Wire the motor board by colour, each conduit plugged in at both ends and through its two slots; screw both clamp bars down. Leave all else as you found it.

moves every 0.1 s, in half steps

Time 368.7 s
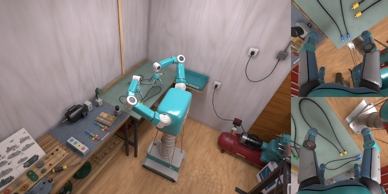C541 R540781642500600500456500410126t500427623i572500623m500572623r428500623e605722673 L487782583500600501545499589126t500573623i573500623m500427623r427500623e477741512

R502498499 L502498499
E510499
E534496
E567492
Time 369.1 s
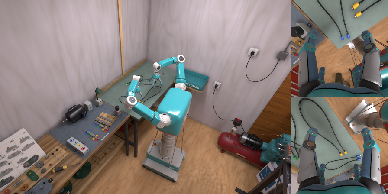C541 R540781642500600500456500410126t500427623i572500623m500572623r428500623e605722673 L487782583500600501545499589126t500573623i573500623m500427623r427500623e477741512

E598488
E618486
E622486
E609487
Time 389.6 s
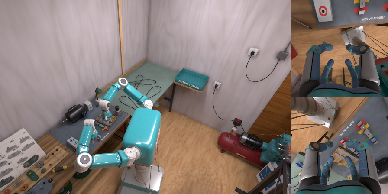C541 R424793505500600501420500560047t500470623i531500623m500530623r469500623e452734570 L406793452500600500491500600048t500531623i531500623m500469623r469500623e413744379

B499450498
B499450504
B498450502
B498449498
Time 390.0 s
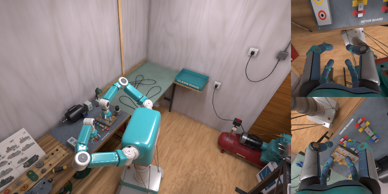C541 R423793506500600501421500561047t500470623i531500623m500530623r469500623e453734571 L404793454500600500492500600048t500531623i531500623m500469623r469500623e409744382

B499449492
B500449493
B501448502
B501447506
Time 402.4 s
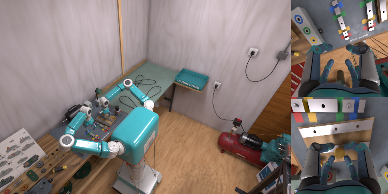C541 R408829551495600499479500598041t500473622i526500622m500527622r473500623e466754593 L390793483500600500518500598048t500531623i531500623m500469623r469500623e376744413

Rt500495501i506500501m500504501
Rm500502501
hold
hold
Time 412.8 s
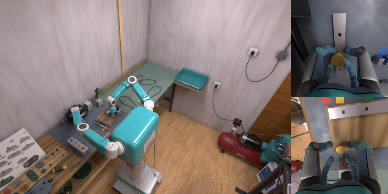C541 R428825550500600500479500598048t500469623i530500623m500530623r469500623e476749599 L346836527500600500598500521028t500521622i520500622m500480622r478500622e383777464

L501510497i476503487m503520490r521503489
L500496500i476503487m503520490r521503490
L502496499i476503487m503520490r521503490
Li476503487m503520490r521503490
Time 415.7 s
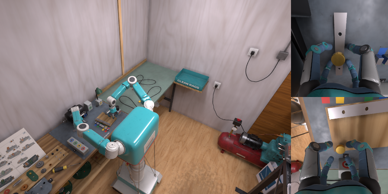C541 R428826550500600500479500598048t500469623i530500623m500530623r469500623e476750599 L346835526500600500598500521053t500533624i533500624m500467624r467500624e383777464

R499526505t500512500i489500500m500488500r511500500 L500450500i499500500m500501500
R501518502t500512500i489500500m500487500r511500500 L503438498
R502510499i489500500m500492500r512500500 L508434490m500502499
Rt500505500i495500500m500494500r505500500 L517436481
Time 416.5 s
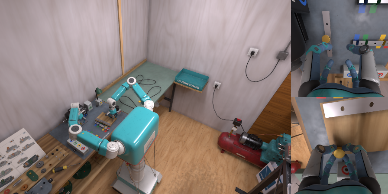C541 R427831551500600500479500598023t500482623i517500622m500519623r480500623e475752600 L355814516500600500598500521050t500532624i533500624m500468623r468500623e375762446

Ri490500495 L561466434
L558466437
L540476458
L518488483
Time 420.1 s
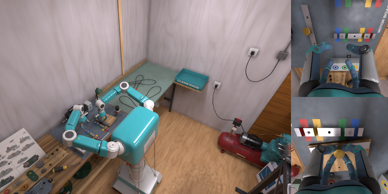C541 R402829539498600498479502598021t500483623i516500622m500518623r481500623e457757584 L367808503501600500598500521050t500532624i533500624m500468623r468500623e372757431

R502496499m498480489
Rm498481489
Rm498480489
Rm498481490
Rm498481490
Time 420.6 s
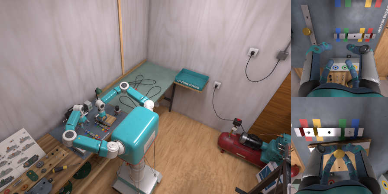C541 R402829539498600498479502598021t500483623i516500622m500518623r481500622e457757584 L367808503501600500598500521050t500532624i533500624m500468623r468500623e372757431

Rm498481490
Rm498481490
R504496502m498481490
R504496507m498481490
R506496510m498481490
R510496513m498481490
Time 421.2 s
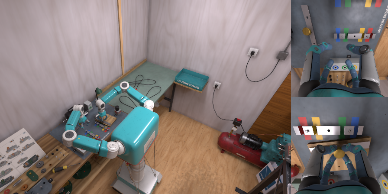C541 R402829540498600498479502598021t500483623i516500622m500518623r481500622e458757585 L367808503501600500598500521050t500532624i533500624m500468623r468500623e372757431

R510496513m498481490
R507498512t500511494i489500495m498484492r515500492
R504498507t500504498i496500498m499494497r506500497
Rt500499500i501500500m500501500r499500500
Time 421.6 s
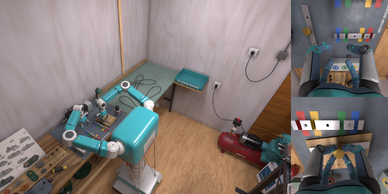C541 R403829543498600498479502598022t500482623i517500622m500518623r480500622e460757587 L367808503500600500598500521050t500532624i533500624m500468623r468500623e372757431

Rt500498500i502500500m500502500r498500500
Rt500497500i503500500m500503500r497500500
R502498499t500496500i504500500m500504500r496500500
Rt500489500i511500501m500510500r490500500
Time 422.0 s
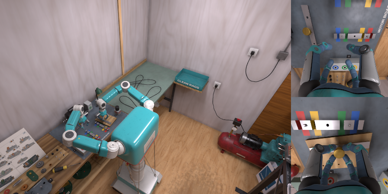C541 R404829543498600498479502598028t500479623i520500622m500521623r477500623e460756587 L367808503500600500598500521050t500532624i533500624m500468623r468500623e372757431

Rr492500500
Ri509500501
hold
hold
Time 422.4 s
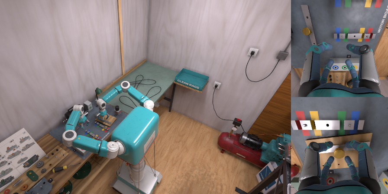C541 R404829543498600498479502598047t500470623i530500623m500530623r470500623e460757587 L367808503500600500598500521050t500532624i533500624m500468623r468500623e372757431

hold
hold
hold
hold
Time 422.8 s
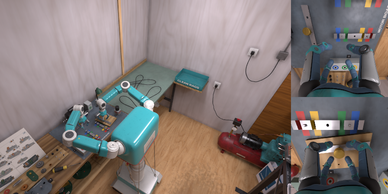C541 R404829543498600498479502598047t500469623i530500623m500530623r469500623e460757587 L367808503500600500598500521050t500532624i533500624m500468623r468500623e372757431

hold
R503478501
R508458505 L507498503500494500500
R521450516 L525502522500470500500
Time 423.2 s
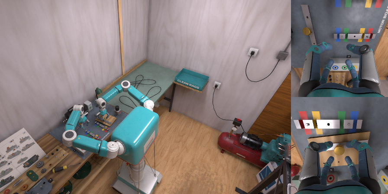C541 R404824543498600498479502598047t500469623i530500623m500530623r469500623e461754588 L367808503501600500597500523050t500532624i533500624m500468623r468500623e372757431

R535450531 L545506545500444500500
R544444539 L555508558500430500500
R550436538t500503500i496500500m500496500r503500500 L556510560501426502500
R553432534501500502500t500504500i495500500m500495500r504500500e562458530 L556510555501428502500
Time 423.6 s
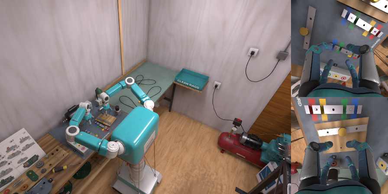C541 R411814550498600498479502598047t500469623i530500623m500530623r469500623e471748595 L376810513501600500580499560050t500532624i533500624m500468623r468500623e375757443

R552428537502500503500t500504500i495500500 L556508555500428500500
R552428544503498505500t500504500i496500500m500496500r504500500 L557508557500426500500
R550432549506498506500t500502500i499500500m500499500r502500500 L557510557500428500500
R551434554507498508500t500503499i494500498m500494498r505500499 L556510555500428500500
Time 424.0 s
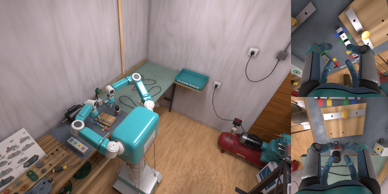C541 R424798560493600500478498598037t500475623i525500623m500525623r474500623e487740601 L390813528501600500530500595050t500532624i533500624m500468623r468500623e380756456

R551436554508498509500t500502500i499500500m500499500r502500500 L553508554501428502500
R551436554508500509500t500504499i493500498m500494498r505500499 L551512551501432502500
R549434555508500509500t500508497i488500495m500488495r512500495 L545518545500442500500e536500548
R548434553508498509500t500501500i498500500m500498500r502500500 L533526532500458500500
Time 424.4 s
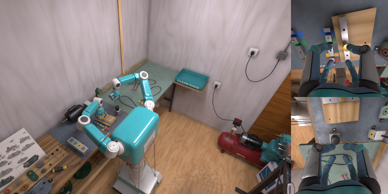C541 R434784573486599506478491597027t500479622i519500621m500520621r479500621e505737605 L401816539501600500481500598050t500532624i533500624m500468623r468500623e388756468

R548436553508498509500t500498502i505500502m500504502r497500502 L520534518501472502500
R548438553510498508500i508500503 L510542508
R545442548509498507500t500497501 L504544502
R529462529505500504500 L502528499500500500500
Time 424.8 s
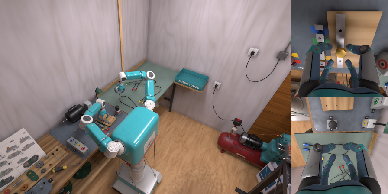C541 R443772583480597511477484596031t500477623i522500623m500522623r477500623e520737607 L403824542500600500468500595050t500532624i533500624m500468623r468500623e390761471

R511484510
hold
hold
hold
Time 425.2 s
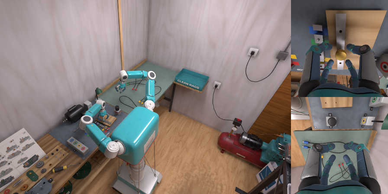C541 R446769586479597512477483596033t500476623i523500623m500523623r476500623e521737607 L403827542500600500468500595050t500532624i533500624m500468623r468500623e390761471

L501506502t500499499i498500499
L501514502t500495499i493500498m500506499r506500499
L501514502t500498500i498500500m500501500r502500500
L501510502t500495499i493500499m500507499r507500499
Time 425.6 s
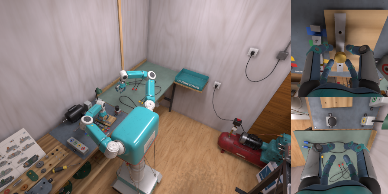C541 R446769586479597512478483596033t500476623i524500623m500523623r476500623e521737607 L403830542500600500468500595045t500529623i529500622m500471622r471500622e390763472

R502496499 L501506502t500501501i501500501m500499501r499500501
L500504500t500501500
hold
R502498499501500502500 Li502500500
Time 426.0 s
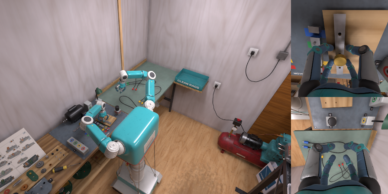C541 R446769586479597512478483596033t500476623i524500623m500523623r476500623e521737607 L403831542500600500468500595045t500529623i529500623m500471623r471500623e390764472

Lt500501500m500499500
hold
hold
L502500499
L502504499
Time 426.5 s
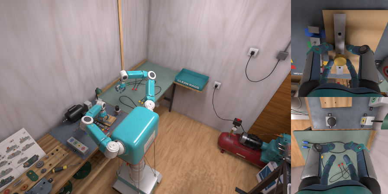C541 R446769586478597513478482596033t500476623i524500623m500523623r476500623e521737607 L403831542500600500468500595047t500530623i530500623m500470623r470500623e390764472

L502506499
L502506499
L502508499
L502508499
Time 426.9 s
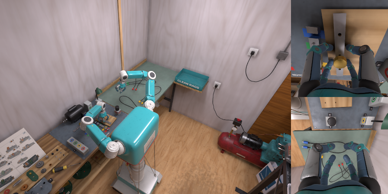C541 R446769586478597513478483596033t500476623i524500623m500523623r476500623e521737607 L403833542500600500468500595047t500530623i530500623m500470623r470500623e390765473

L502498499
hold
hold
hold
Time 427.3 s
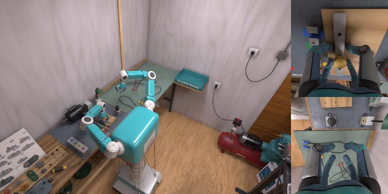C541 R446769586478597513478483596033t500476623i524500623m500523623r476500623e521737607 L403833542500600500468500595047t500530623i530500623m500470623r470500623e390765473

hold
Lr499500500
Lt500499500i499500500m500502500r501500500
Lt500495500i495500500m500505500r505500500
hold
Lt500495500m500505500r505500500
Lt500495500i495500500m500505500r505500500
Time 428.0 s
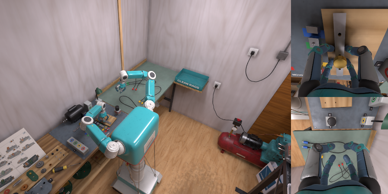C541 R446769586478597513478482596033t500476623i524500623m500523623r476500623e521737607 L403833542500600500468500595039t500526623i527500623m500473623r473500623e390765473

Lt500495500i495500500m500505500r505500500
hold
Lt500496498i494500497m500507497r507500497
Lt500490495i485500493m500516493r516500493
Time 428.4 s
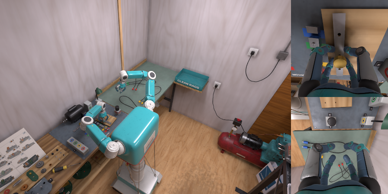C541 R446769586478597513478483596033t500476623i524500623m500523623r476500623e521737607 L403833542500600500468500595032t500522623i523500623m500477623r477500623e390765473

Lt500485492i478500489m500523488r523500488
Lt500485492i479500489m500522488
hold
Lt500486493
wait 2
L501484497
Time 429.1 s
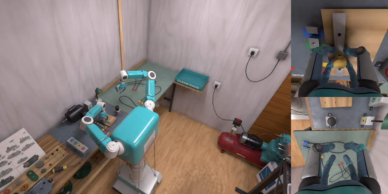C541 R446769586478597513478483596033t500476623i524500623m500523623r476500623e521737607 L403833542500600500468500595028t500521622i521500622m500479622r479500622e390765473

L500472496
L493464488
L489458481
L484452481501508502500
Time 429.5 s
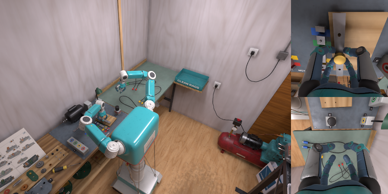C541 R446769586478597513478483596033t500476623i524500623m500523623r476500623e521737607 L401826540500600500468500595028t500521622i521500622m500479622r479500622e389761470

L481454483500518500500
L470470485500534500500
L460488487500548500500
L455498487498556501500
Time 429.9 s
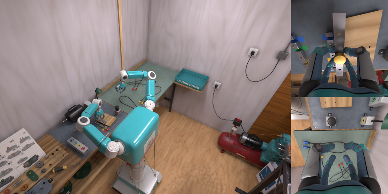C541 R446769586478597513478483596033t500476623i524500623m500523623r476500623e521737607 L396820537500600501487499599028t500521622i521500622m500479622r479500622e386759465

L455500487500560500500
L455500487500562500500
L455498487500560500500
L456500489500560500500
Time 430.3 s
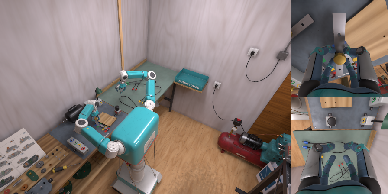C541 R446769586478597513478483596033t500476623i524500623m500523623r476500623e521737607 L386821535500600500532500595028t500521622i521500622m500479622r479500622e383762462

L455500487500560500500
L455500487500560500500
L455500487500560500500
L458500488500562500500
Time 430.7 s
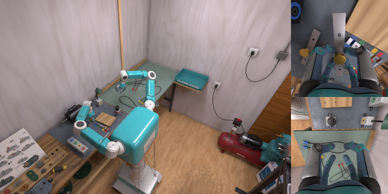C541 R446769586478597513478483596033t500476623i524500623m500523623r476500623e521737607 L376822532500600500570500571028t500521622i521500622m500479622r479500622e381764460

L458500488500560500500
L461504489500554500500
L466510490502548499500
L477520493502536499500
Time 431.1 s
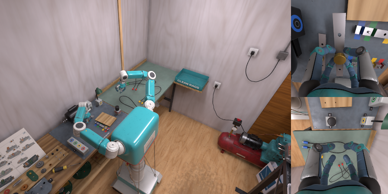C541 R446769586478597513478483596033t500476623i524500623m500523623r476500623e521737607 L365824530500600500595499531028t500521622i521500622m500479622r479500622e380767458

L485530495501522502500
L493538497501510502500
L499540498
L502526499
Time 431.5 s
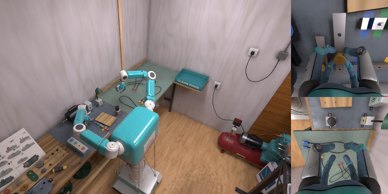C541 R446769586478597513478483596033t500476623i524500623m500523623r476500623e521737607 L363831529500600501598500521028t500521622i521500622m500479622r479500622e379772458

L503508501
hold
hold
hold
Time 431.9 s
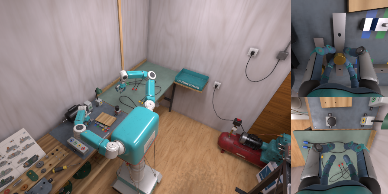C541 R446769586478597513478483596033t500476623i524500623m500523623r476500623e521737607 L363834529500600501598500521028t500521622i521500622m500479622r479500622e379773458

L502498499
L503502498
L503506498
L502506499
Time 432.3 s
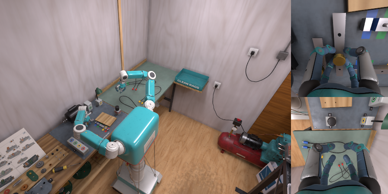C541 R446769586478597513478483596033t500476623i524500623m500523623r476500623e521737607 L363835529500600501598500521028t500521622i521500622m500479622r479500622e379773458

L500506500
L502506499
L502506499
L502506499
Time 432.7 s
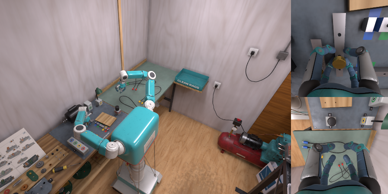C541 R446769586478597513478483596033t500476623i524500623m500523623r476500623e521737607 L363837529500600501598500521028t500521622i521500622m500479622r479500622e379774458

L502510499
L500496500
hold
hold
